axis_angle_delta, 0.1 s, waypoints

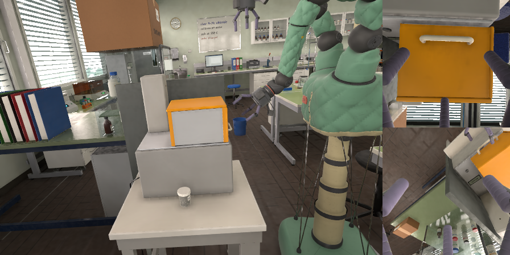R 492 44 735, 0 0 -100, 0 100 0, 102. L 533 213 362, 81 14 -58, -43 81 -41, 102. Camera 556 1257 646, 20 -93 -31, -98 -18 -9

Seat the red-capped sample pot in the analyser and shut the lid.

right position: 0.1 0.0 0.0; rotation: 0.49 -0.87 0.02 0.1
left position: -0.2 0.0 0.3; rotation: -0.28 0.96 -0.06 0.9
